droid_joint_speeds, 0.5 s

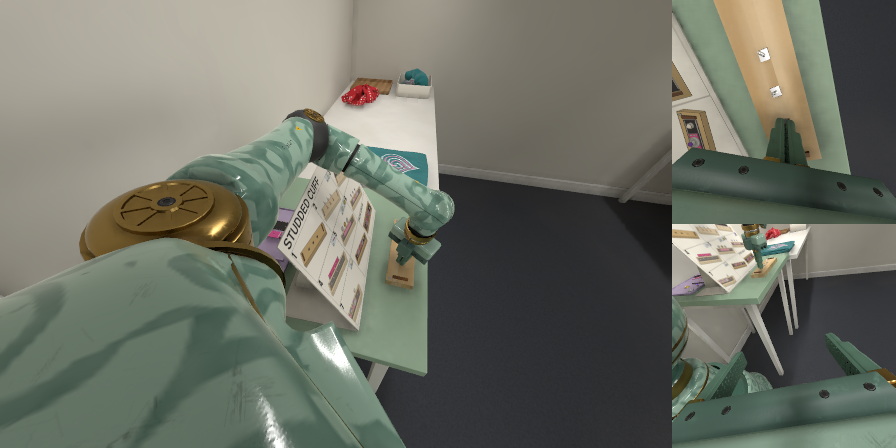R joints -39 41 11 129 -94 54 -94, 276 -215 70, 42 81 -42, 89 -45 3, 110. L joints 89 52 -110 98 99 -84 -90, 467 329 34, 0 15 -99, 24 -96 -15, 2. Torso joints 328. Base. Head 60 45. Camera 110 71 567, 36 62 -70, 87 -50 0

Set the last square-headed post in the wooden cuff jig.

[0.00, 0.00, 0.00, 0.00, 0.00, 0.00, 0.00, 0.00, 0.00, -0.01, 0.00, 0.01, 0.01, -0.01, 0.10, 1.00, 0.000, 0.000, 0.000, 0.000, 0.00, 0.00]
